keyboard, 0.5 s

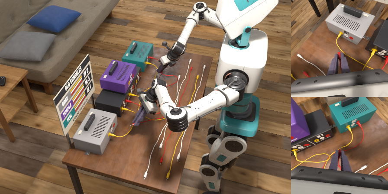R 85 1237 1514, -38 88 30, 77 11 63, 11. L -59 1236 1071, -46 86 -19, -38 0 92, 11. Base. Camera 1343, 0 70 72, 100 1 0

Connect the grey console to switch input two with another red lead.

R> a71 f12 s95 k1 q20 j3 x11 L> a39 f12 w7 e14 x11
